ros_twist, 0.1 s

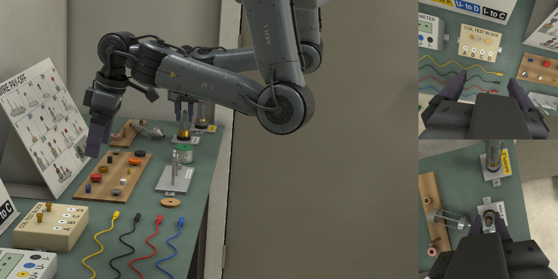R 371 -454 82, 7 -38 -92, -98 -19 0, 29. L 323 261 195, 19 5 -98, 25 -97 0, 94. Base. Camera -297 1542 641, 27 -92 -29, -95 -30 6

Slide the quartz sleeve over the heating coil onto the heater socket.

right_twist: {linear: {x: 0.000, y: 0.000, z: 0.000}, angular: {x: 0.00, y: 0.00, z: 0.00}}
right_gripper: {position: 0.050}
left_twist: {linear: {x: 0.000, y: 0.000, z: 0.000}, angular: {x: 0.00, y: 0.00, z: 0.00}}
left_gripper: {position: 0.094}
cmd_vel: {linear: {x: 0.000, y: 0.000}, angular: {z: 0.00}}
